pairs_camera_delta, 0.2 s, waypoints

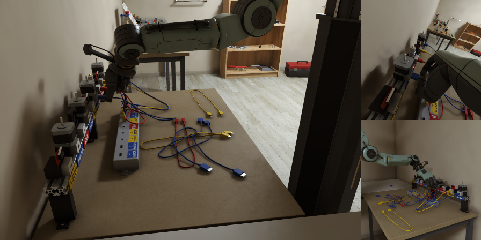R -234 -70 928, -34 84 42, -7 -47 88, 7, tips 21 38 129, 24 75 132, 8 54 76, -13 52 67. Base. Camera 434, -1 -90 -43

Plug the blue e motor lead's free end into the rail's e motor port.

position x=+2 y=-1 z=+1 rotation rx=+0.0 ry=+0.0 rz=+0.0 grip=+3 thumb thumb_x=+0 thumb_y=-2 thumb_z=+0 index index_x=-1 index_y=+2 index_z=-1 middle middle_x=+0 middle_y=-1 middle_z=+7 ring ring_x=+0 ring_y=-3 ring_z=+7 | base forward=+0 left=+0 turn_left=+0.0
